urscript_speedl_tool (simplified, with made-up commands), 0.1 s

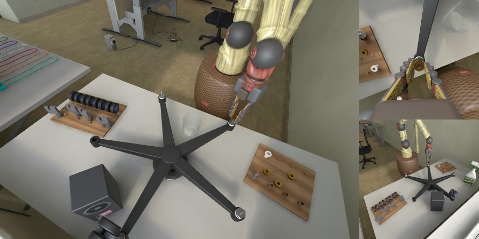R 268 509 445, 0 100 1, -67 0 74, 25. Base. Camera 679, 4 78 63, 100 -6 0

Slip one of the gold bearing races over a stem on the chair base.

speedl(in_tool([0.006, -0.004, 0.026, 0.00, 0.00, 0.00]), a=5)
rq_move(255)
set_base([0.000, 0.000, 0.00])
